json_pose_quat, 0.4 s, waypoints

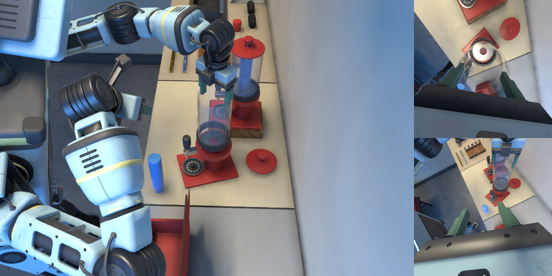R 331 -107 496, 37 57 -73, 84 -54 0, 65. L 572 38 339, 0 0 -100, 57 -82 0, 81. Base. Camera 330 -752 1106, 18 63 -76, 97 -26 1
{"right": {"position": [0.331, -0.107, 0.496], "rotation": [0.175, -0.815, -0.449, -0.320], "gripper": 0.065}, "left": {"position": [0.572, 0.038, 0.339], "rotation": [0.001, -0.954, -0.299, 0.002], "gripper": 0.081}, "base": [0.000, 0.000, 0.000]}

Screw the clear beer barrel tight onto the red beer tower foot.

{"left": {"position": [0.573, 0.038, 0.334], "rotation": [0.001, -0.955, -0.298, 0.002], "gripper": 0.086}}
